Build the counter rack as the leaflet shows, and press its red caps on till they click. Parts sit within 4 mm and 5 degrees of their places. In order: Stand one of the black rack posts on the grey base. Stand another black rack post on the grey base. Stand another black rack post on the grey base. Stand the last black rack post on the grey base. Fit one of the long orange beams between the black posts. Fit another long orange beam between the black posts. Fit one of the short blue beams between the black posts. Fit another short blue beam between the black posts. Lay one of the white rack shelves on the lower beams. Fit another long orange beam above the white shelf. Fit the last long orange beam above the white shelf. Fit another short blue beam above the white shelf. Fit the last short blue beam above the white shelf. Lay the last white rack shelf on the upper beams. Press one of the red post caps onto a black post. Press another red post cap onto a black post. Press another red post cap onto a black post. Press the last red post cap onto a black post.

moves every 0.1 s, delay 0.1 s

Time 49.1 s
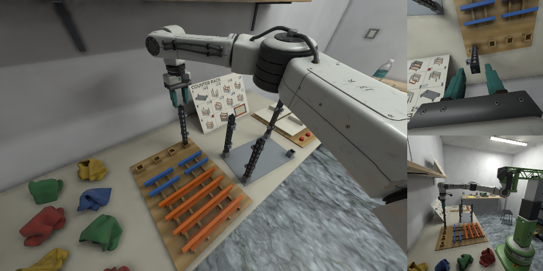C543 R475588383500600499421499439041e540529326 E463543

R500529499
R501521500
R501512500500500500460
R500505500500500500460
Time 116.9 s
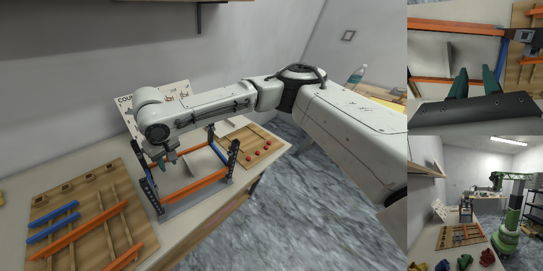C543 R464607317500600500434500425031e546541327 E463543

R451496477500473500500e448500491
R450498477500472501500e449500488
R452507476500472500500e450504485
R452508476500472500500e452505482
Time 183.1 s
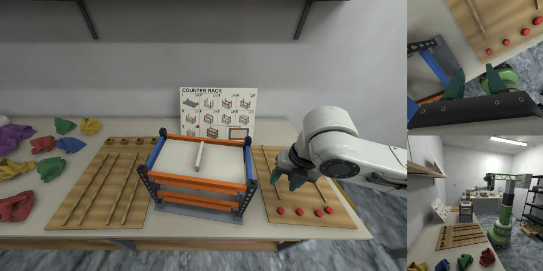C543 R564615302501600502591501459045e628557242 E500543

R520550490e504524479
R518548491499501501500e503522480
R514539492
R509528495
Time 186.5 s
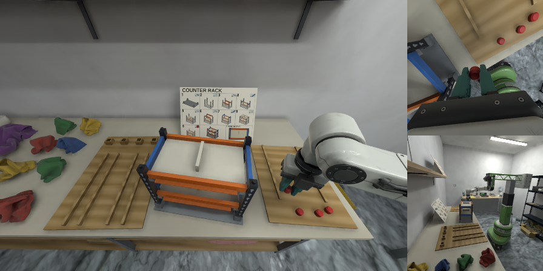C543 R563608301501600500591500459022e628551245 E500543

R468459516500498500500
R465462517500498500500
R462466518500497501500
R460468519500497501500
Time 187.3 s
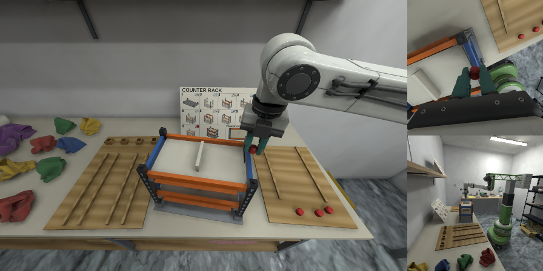C543 R530579317500600500594499466022e604531274 E500543

R453481519500498501500
R451485519500497501500e455488524
R450489518501497500500
R449493518501498500500
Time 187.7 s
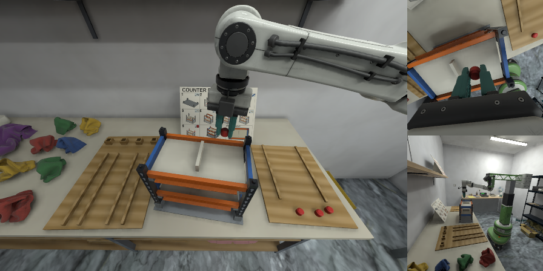C543 R510573325500600499595500470022e584527284 E500543

R449499517500498500500
R449502517500497500500e448499514
R449503518501496500500e448499510
R449504519501496501500e444500508
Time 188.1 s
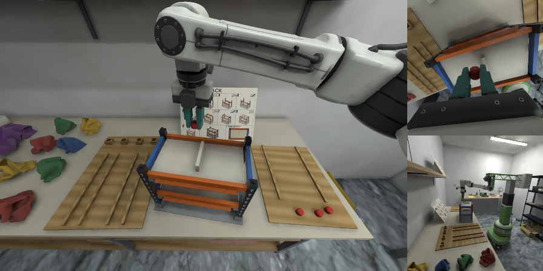C543 R488573333500600499596499474022e562527291 E500543

R449506520501495501500e443503504
R451507520501494501500e443504500
R459511518501494500500e448506497
R469514514501495500500e458507496
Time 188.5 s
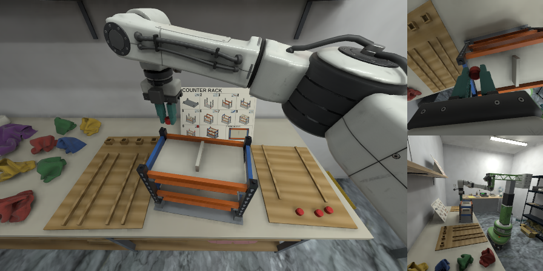C543 R468576341500600499598500481022e537528291 E500543

R483517508
R495518504
R501512501
hold
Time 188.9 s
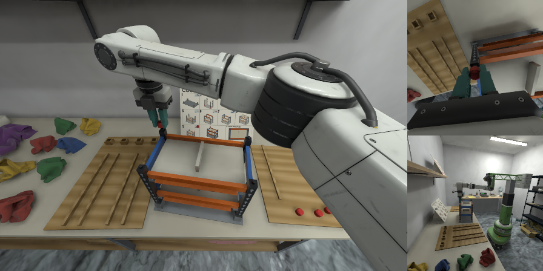C543 R463583343500600500599500484022e532532291 E500543

R500500500
hold
hold
R501500500
R501502501
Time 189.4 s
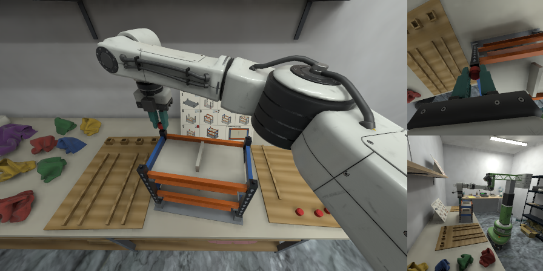C543 R463583343500600500599500484022e532532291 E500543

R500504501
R500506500
R500507499
R500508500
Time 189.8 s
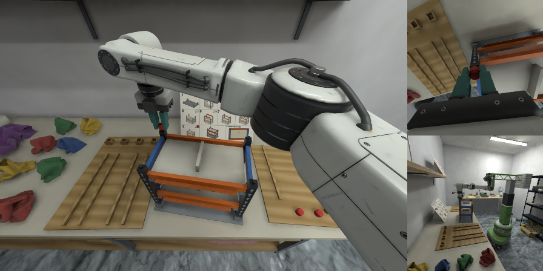C543 R464585344500600500599500484022e532533291 E500543

R500508500
R500509499
R500512499
R500513500
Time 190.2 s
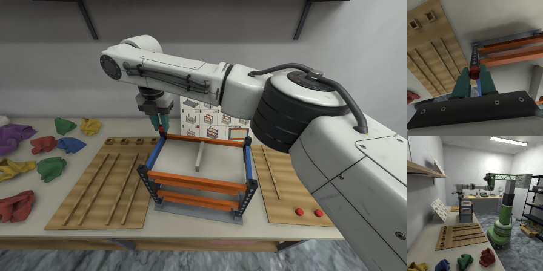C543 R463587344500600500599500484022e532534291 E500543

R500514500
R500513500
R500508499
R500503499
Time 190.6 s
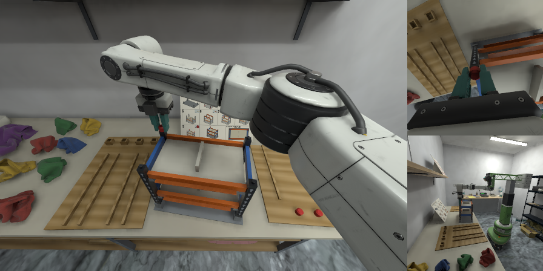C543 R463587344500600500599500484022e531534291 E500543

R500498500
R500494500
R500493500
hold
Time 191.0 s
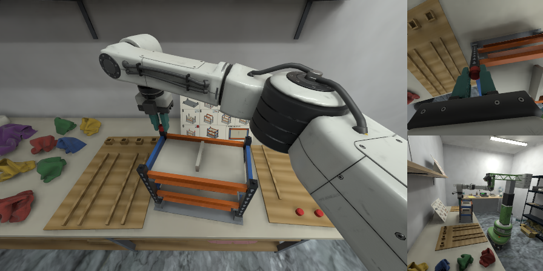C543 R464585344500600500599500484022e531534291 E500543

hold
hold
R500501499e502497500
R500505499500499500515
hold
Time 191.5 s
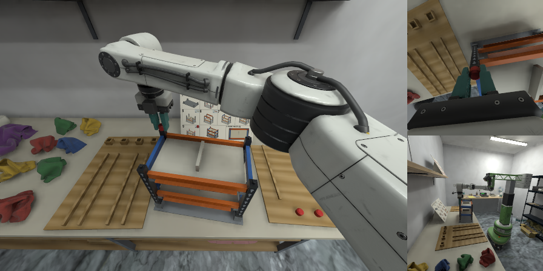C543 R464586343500600500599500484022e532533291 E500543

R500501500500500500500
hold
hold
hold
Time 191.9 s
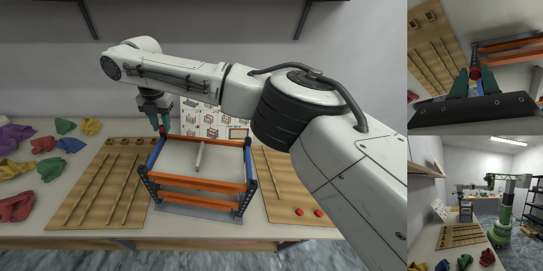C543 R464587344500600500599500484037e532534291 E500543

R500498499
R500487499
R502476499500500500508
R509475497
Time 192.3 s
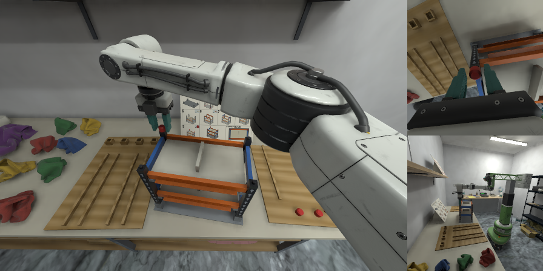C543 R464584343500600500599500484037e532531291 E500543

R519480495
R534486491e543492503
R546489487e556492502
R553494485e562498499
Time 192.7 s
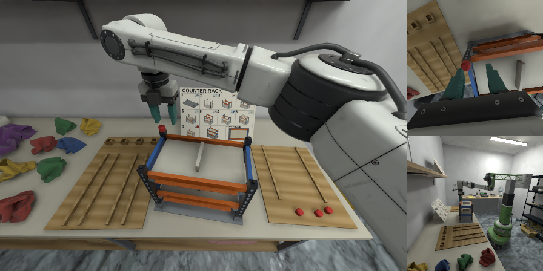C543 R474576340500600500599500484045e548527292 E500543

R554497483e560501496
R553500482e558502492
R553501482e556502488
R553502482499501500500e554504485
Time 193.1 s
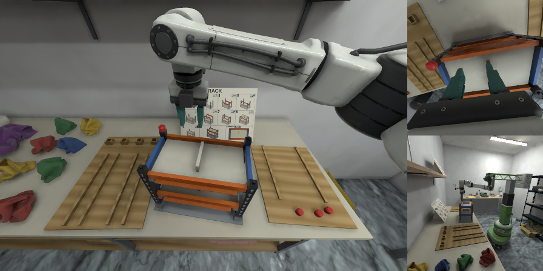C543 R496575333500600500599500484045e573528289 E500543

R554503481e552503482
R553505481e552504478
R552506481500501500500e549506476
R551510481500502500500e546509474
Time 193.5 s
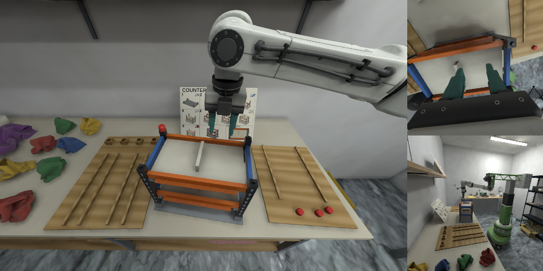C543 R519576325500600500599501483045e595530280 E500543

R550515481e543510472
R549520482499502499500
R547523482499503499500
R545528482499504500500
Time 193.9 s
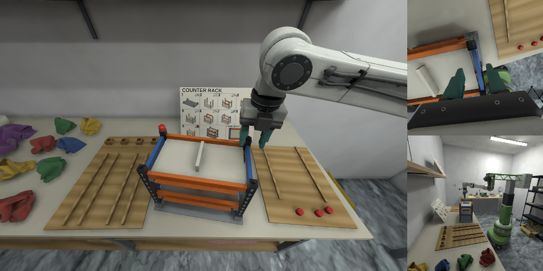C543 R540583317500600500598500480045e612536267 E500543

R543531483500504500500
R540534484500504500500e528520466
R538536484500505500500
R536539484500505500500
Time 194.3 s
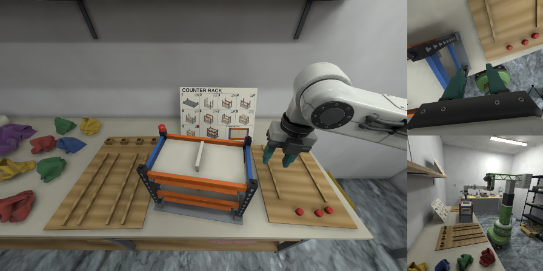C543 R558597310499600500597501474045e624545252 E500543

R534541485500505500500
R534542486500505499500
R533542486500505499500
R532542486500505500500e510521468
